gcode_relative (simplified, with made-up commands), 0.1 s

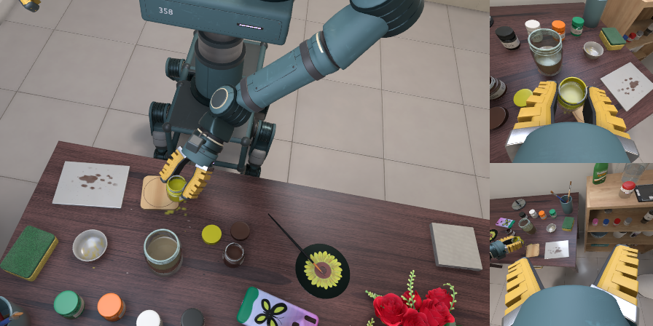R 475 -334 1099, 77 13 -62, 16 -99 0, 87. L 619 16 846, 71 -40 -57, -50 -87 0, 37. Camera 998 143 1596, -52 0 -85, -15 98 9

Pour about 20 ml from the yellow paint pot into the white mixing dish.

T2 G91 G1 X9.4 Y-10.3 Z0.3 A0.2 B0.6 C-3.9 S27.5
